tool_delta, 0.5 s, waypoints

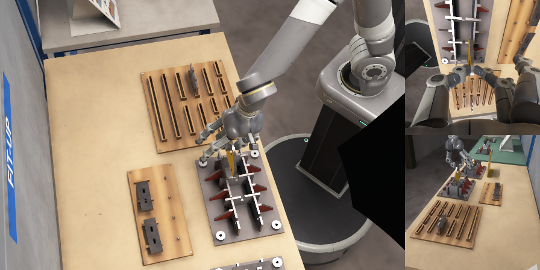R 127 1282 761, -13 99 -2, -97 -13 -21, 1, tips 0 -14 175, 30 95 176, 0 10 177, -30 95 176. Base. Camera 1477, 2 85 53, 100 -3 0

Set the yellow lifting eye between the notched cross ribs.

R572481516500501500499t500522489i500500500m500467481r500500500 B500500500
